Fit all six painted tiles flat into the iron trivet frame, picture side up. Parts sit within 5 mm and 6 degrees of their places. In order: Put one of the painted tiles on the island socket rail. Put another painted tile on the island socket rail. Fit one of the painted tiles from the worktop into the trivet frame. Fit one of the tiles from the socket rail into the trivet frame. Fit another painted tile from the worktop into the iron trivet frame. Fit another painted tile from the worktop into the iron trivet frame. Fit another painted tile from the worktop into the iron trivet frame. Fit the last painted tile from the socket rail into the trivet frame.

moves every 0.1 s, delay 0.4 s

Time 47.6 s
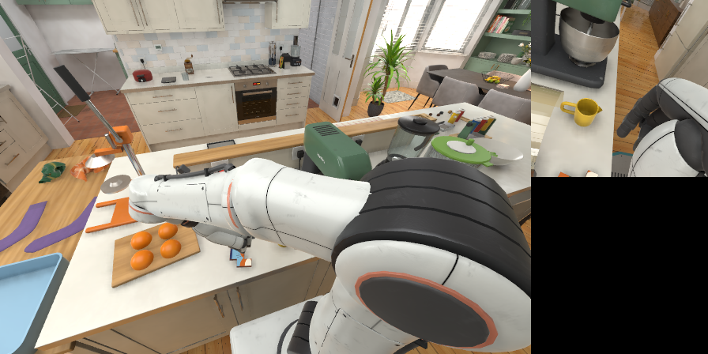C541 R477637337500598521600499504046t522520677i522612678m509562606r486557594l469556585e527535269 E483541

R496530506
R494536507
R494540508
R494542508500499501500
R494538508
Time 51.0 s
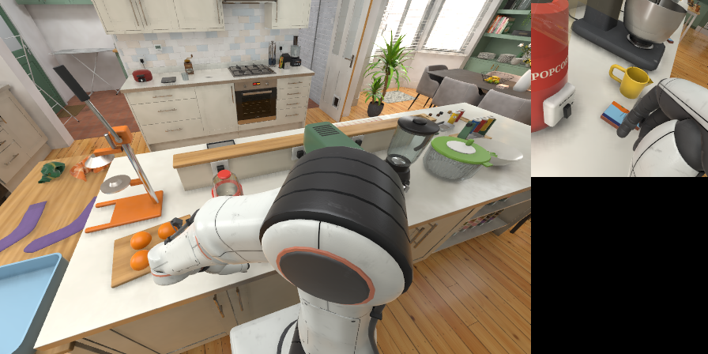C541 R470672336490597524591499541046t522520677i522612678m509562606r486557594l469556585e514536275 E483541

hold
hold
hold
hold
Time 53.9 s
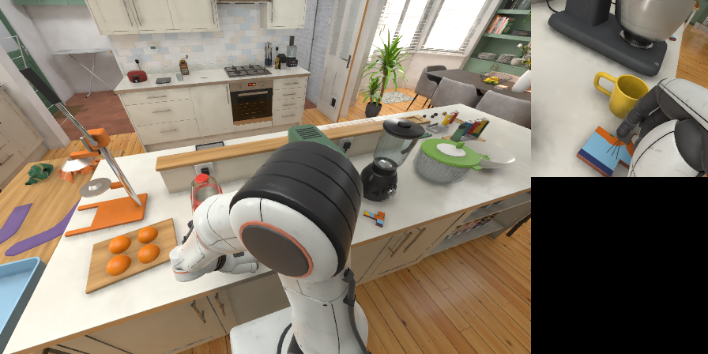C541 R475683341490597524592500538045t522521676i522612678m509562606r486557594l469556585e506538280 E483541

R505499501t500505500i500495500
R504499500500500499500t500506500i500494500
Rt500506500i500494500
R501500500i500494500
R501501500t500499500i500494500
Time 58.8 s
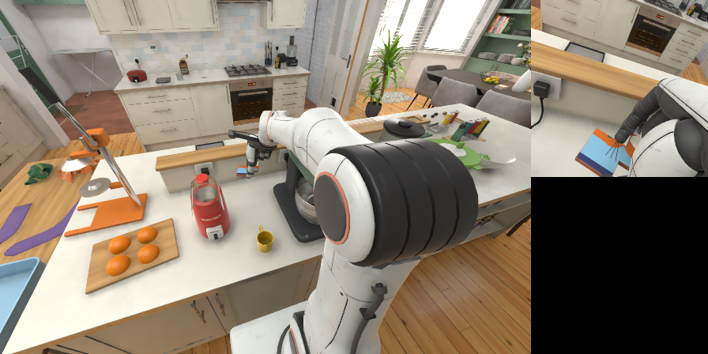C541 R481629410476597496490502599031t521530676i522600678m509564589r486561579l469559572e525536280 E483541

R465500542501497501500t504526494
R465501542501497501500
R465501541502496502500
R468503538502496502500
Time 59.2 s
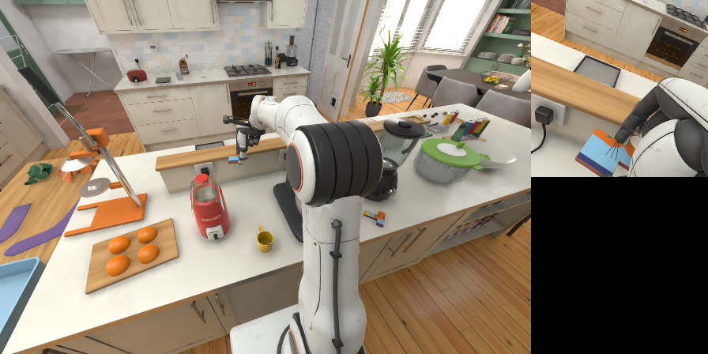C541 R469629430476597493478502598031t521530676i522600678m509564589r486561579l469559572e520542302 E483541

R471504535502497502500
R478508525501498501500
R486510516
R493507508
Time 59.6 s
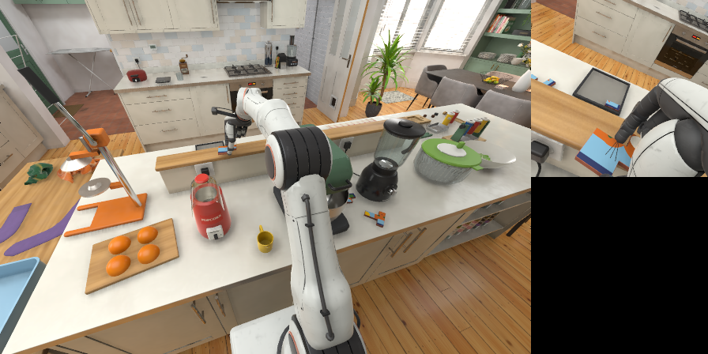C541 R455629448477597491472502596031t522530676i522600678m509564589r486561579l469559572e513554321 E483541

hold
hold
R500498499501501501500
R500499499
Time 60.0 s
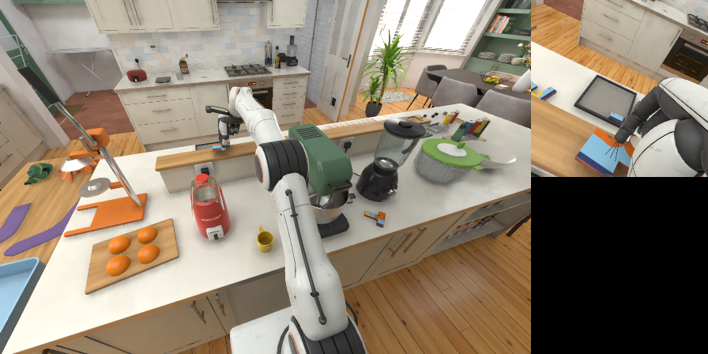C541 R447633457477597490469502595031t522530676i522600678m509564589r486561579l469559572e508568334 E483541

hold
R501500499
R501505499500500501500
R502511499500499501500
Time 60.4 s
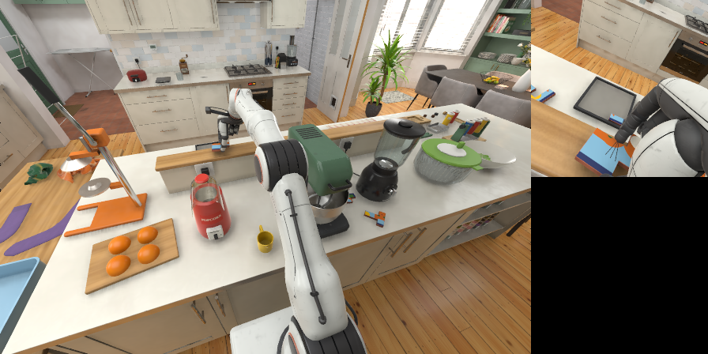C541 R446634458476597492470501595031t522530676i522600678m509564589r486561579l469559572e507568334 E483541

R502511499500499501500
R501507499
R501503499
hold
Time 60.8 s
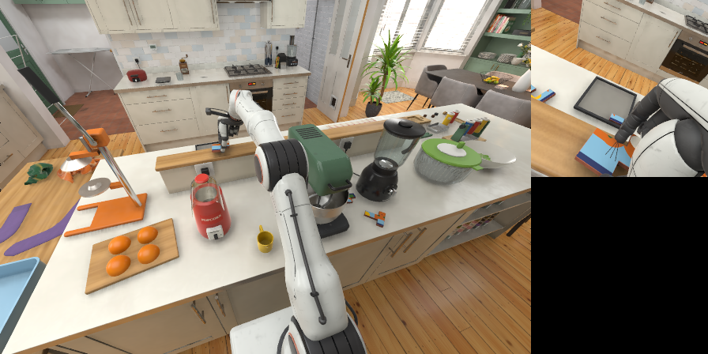C541 R446636458475597491470501595031t522530676i522600678m509564589r486561579l469559572e507568334 E483541

hold
hold
hold
hold
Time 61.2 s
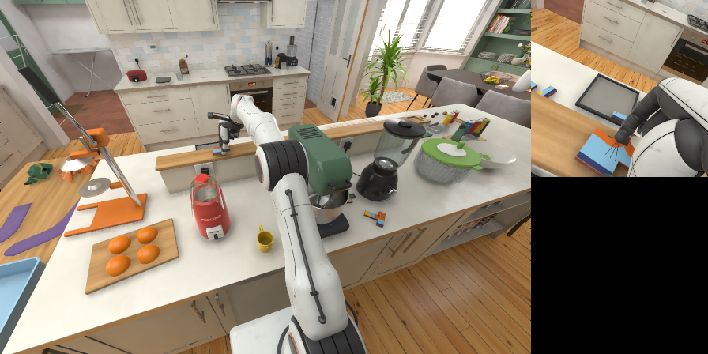C541 R446639458475596491469501595031t522530676i522600678m509564589r486561579l469559572e508568334 E483541

R500498498
hold
hold
R501498499
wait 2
R501500499
R501502499
R501502499
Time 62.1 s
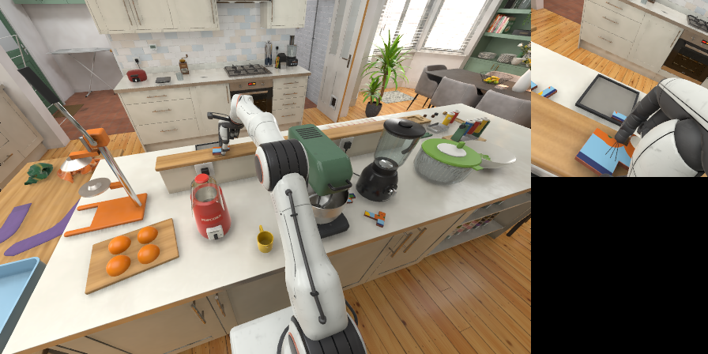C541 R446639458475596491469501595031t522530676i522600678m509564589r486561579l469559572e508568334 E483541

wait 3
R501501499
R501503499
hold
hold
R501501499t501513498i501488498
R501499499t499500500i500499500
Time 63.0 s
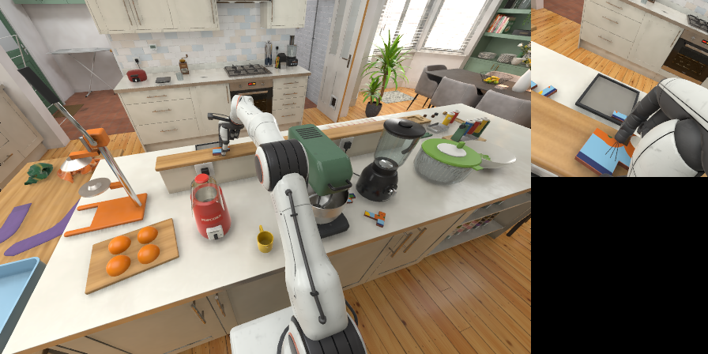C541 R446639458475596491469500595031t522530676i522600678m509564589r486561579l469559572e508568335 E483541

R501498499t500499500i500501500
Rt500499500i500501500
R501497498t500499500i500502500
R500496499t500498500i500502500
R500494499t500492500i500510500m500498506r500498505l501498503
R501492499t500494500i500509500m500497510l501496505
R501489499i500506500m500498512r500497510l501497507
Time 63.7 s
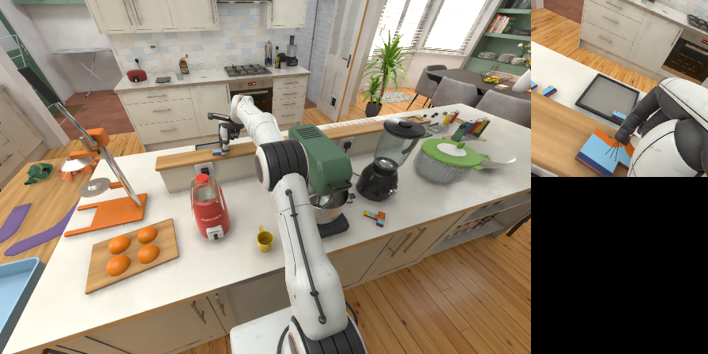C541 R446639458475596491469501595035t522527677i522602678m509564589r486561579l469559572e508568334 E483541

R501489499m500500509r500499506
R501493498t499500500m500500506r500500505
R501497499m500500504r500500503l500500502
Rr500500503l500500502
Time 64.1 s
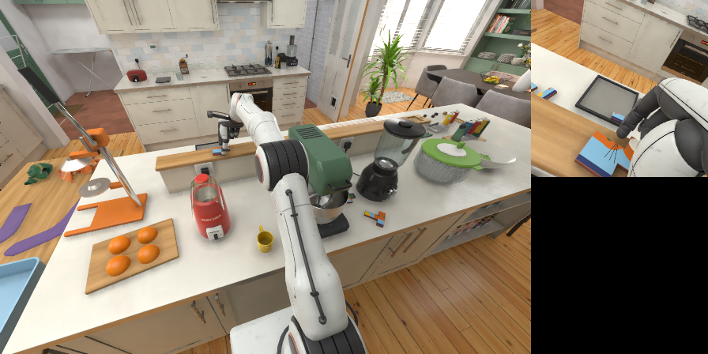C541 R446637458475596491469500595044t522521677i521611678m509562596r486559584l469556576e508568334 E483541

Rr500500503l500500502
R501497498t500498500i500502500r500499502l501500503
R505488497t500492500i500508500r500499502
R510478494t500487500i500513500
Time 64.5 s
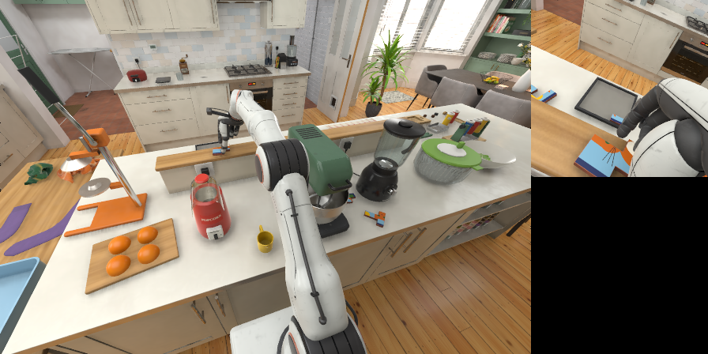C541 R446634458475596491469500595044t521521677i521612678m509561605r486558591l469556581e508568334 E483541

R519471489500499499500t500484500i500516500
R527468484501497498500t500488500
R534467481501496498500
R537468479500496498500
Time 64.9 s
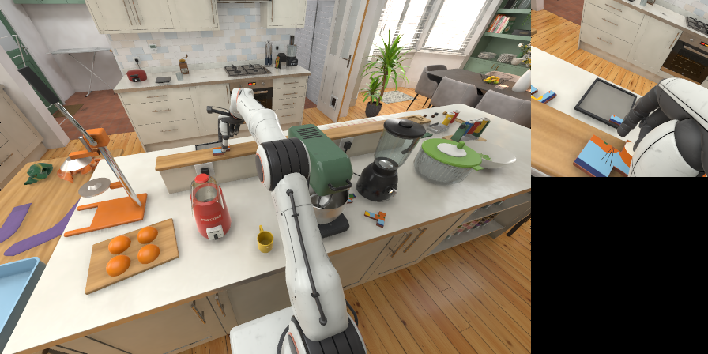C541 R447632457475596491469500595051t521517677i521617678m509562605r486557594l470555584e508567333 E483541

R540468478500496497500
R540468477500496497500
R540468477500496497500
R541470478500496497500
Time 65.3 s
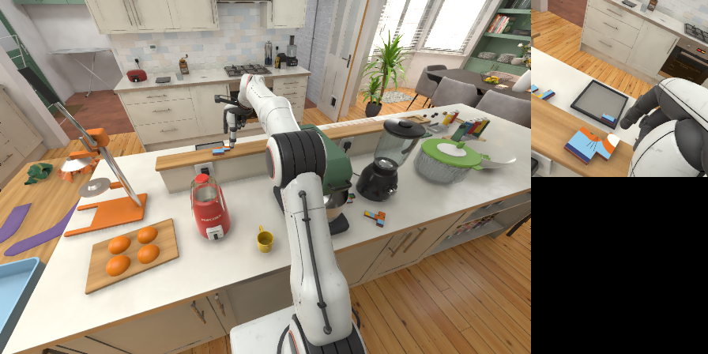C541 R459618451477597492465499594072t521502677i521630678m509562605r486557594l470555584e513559326 E483541

R542472479500496497500
R544473479500496497500
R544475479500498497500
R546476479500500497500
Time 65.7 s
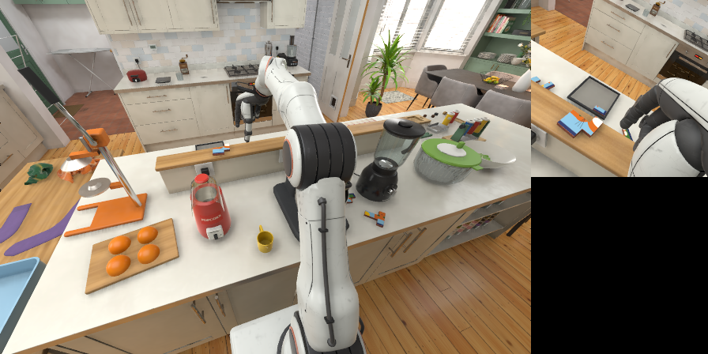C541 R476605442481598493461499592073t521502677i521630678m509562605r486557594l470555584e520550316 E483541

R547478479500502497500
R547481481500503497500
R548482481500504497500
R549484482500504496500
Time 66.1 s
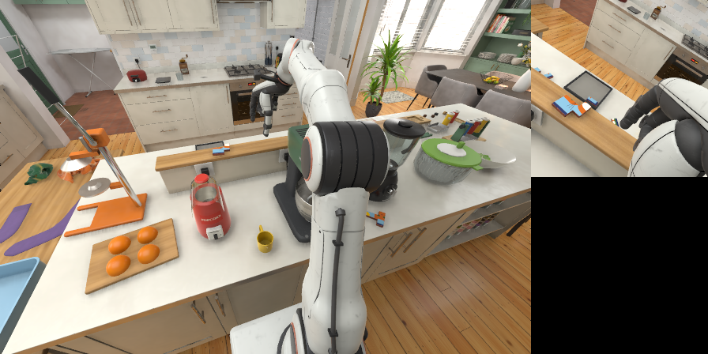C541 R495594433485599494457499590073t521502677i521630678m509562605r486557594l470555584e526544307 E483541

R550485482500504496500
R550486483500505497500
R550488483500505497500
R550489482500504496500
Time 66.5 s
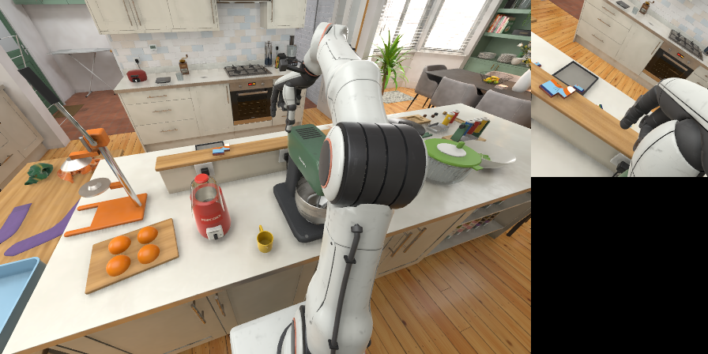C541 R515586426488599496462499593073t521502677i521630678m509562605r486557594l470555584e530540298 E483541

R550494482500504496500
R551498482501505496500
R550505482501503496500
R549511482500501496500
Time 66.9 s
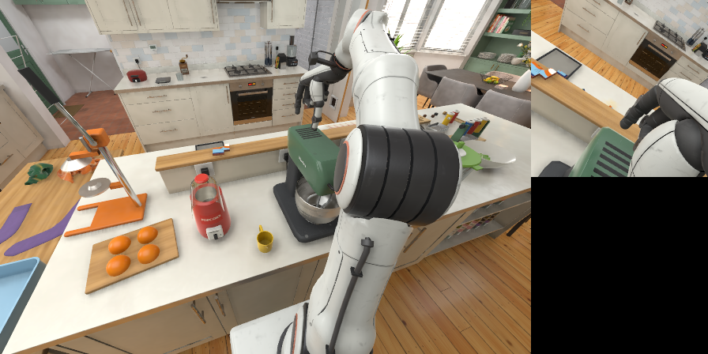C541 R537580419492600498469499595073t521502677i521630678m509562605r486557594l470555584e533539292 E483541

R548518482500498496500
R544524483501495496500
R540530485501493496500
R537534486500493496500
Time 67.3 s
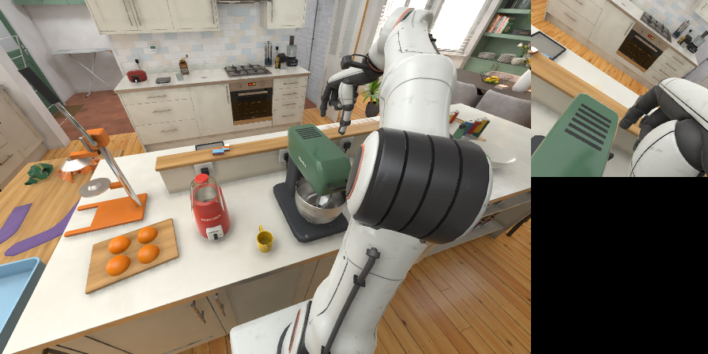C541 R559581412497600501474498596073t521502677i521630678m509562605r486557594l470555584e535537287 E483541

R535538486500494497500
R532539486501494497500
R531541487501494496500
R530542488501493496500
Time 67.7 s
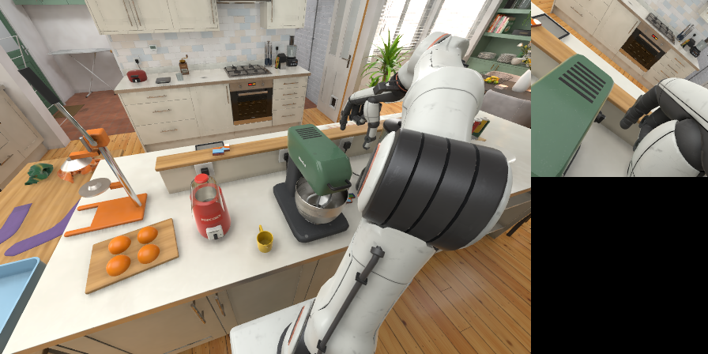C541 R578592405502600503466498594073t521502677i521630678m509562605r486557594l470555584e538538286 E483541

R529544488501492497500
R527544489501490497500
R526544490502488497500
R524546490502486498500
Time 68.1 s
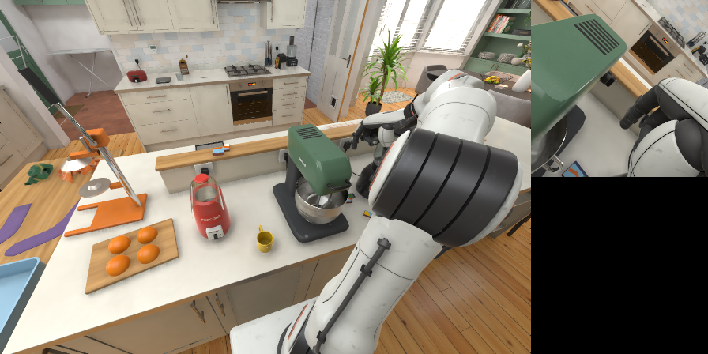C541 R593610399506600504457499590073t521502677i521630678m509562605r486557594l470555584e542539288 E483541

R523546491502485498500
R523548492502485497500
R521548492502485497500
R520547492502485497500
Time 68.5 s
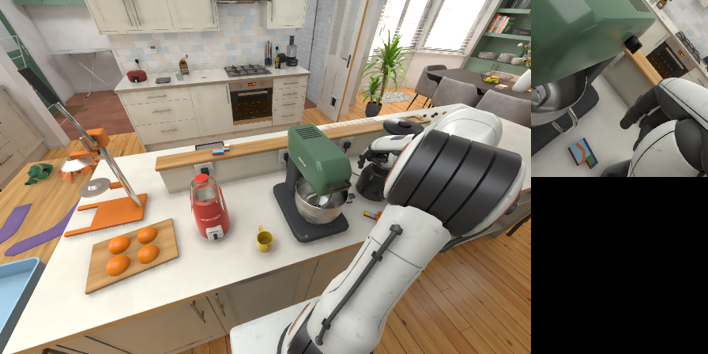C541 R605629395508599508442498582073t521502677i521630678m509562605r486557594l470555584e551542293 E483541

R519546492503485497500
R518544493503486497500
R513537495501490498500
R509531496500495499500
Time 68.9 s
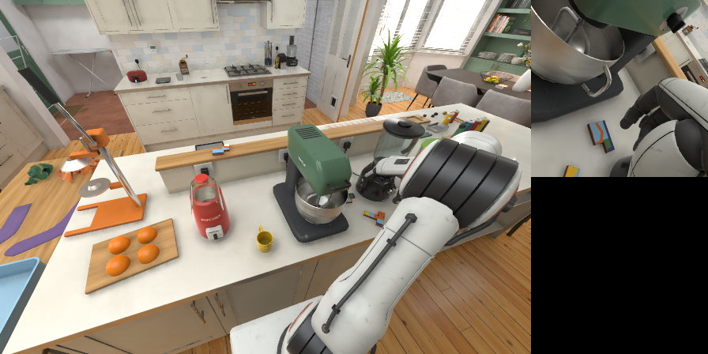C541 R614651392509599514425498566073t521502677i521630678m509562605r486557594l470555584e563549300 E483541

R504526498500498499500
R501521498
R500512499
hold
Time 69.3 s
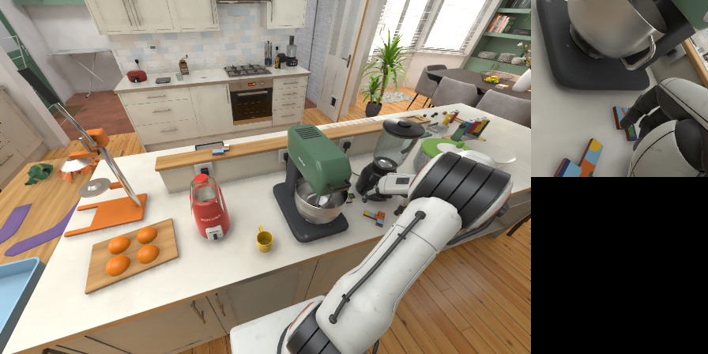C541 R621669390508598518414498551073t521502677i521630678m509562605r486557594l470555584e574559306 E483541

hold
hold
hold
hold
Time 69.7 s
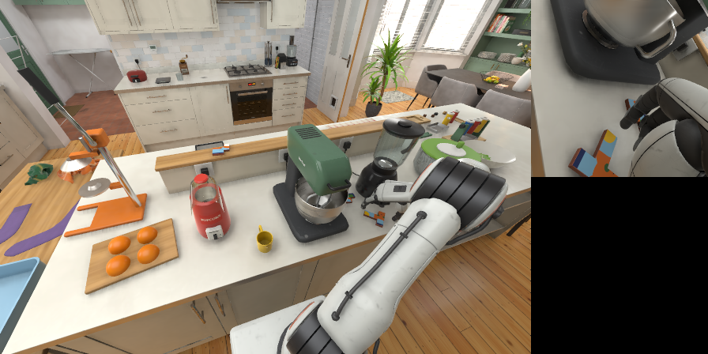C541 R623677389509598518414498550073t521502677i521630678m509562605r486557594l470555584e577563308 E483541

R498499500
hold
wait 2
R497501500t500506500i500496500
R495503501
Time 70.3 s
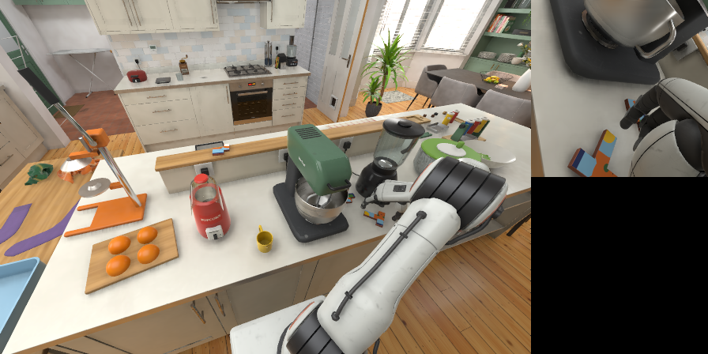C541 R622676390509598518414498550073t521502677i521630678m509562605r486557594l470555584e577563309 E483541

R495503501i500496500
R496504500t500505500i500496500
R497506500t500505500i500496500
R499508500i500496500
R499509499t500504500i500496500
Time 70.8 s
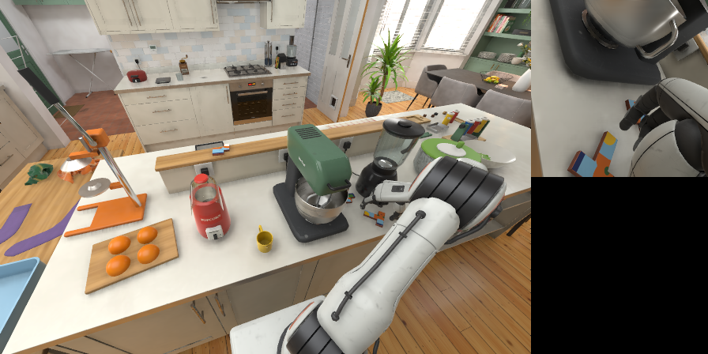C541 R621677390509598518414499550066t521507677i521627678m509562605r486557594l470555584e577563309 E483541

R499508499501500499500t500504500i500496500
R499504499t500504500i500495500
R500502499t500504500i500495500
R500502499t500504500i500495500
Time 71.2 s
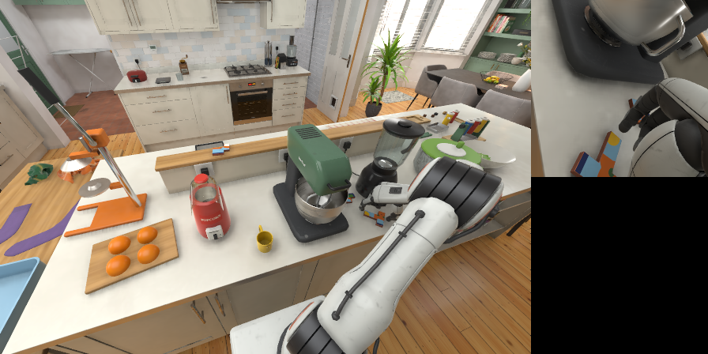C541 R621681390509598518414499550059t521512677i521622678m509562605r486557594l470555584e577564310 E483541

Rt500501500i500499500
R499503500t501509500i501490500m500500498r500500498l500500499
R499504500t501519498i501481498m500499495r500500496l501500496
Rt502526497i502475497r500500496
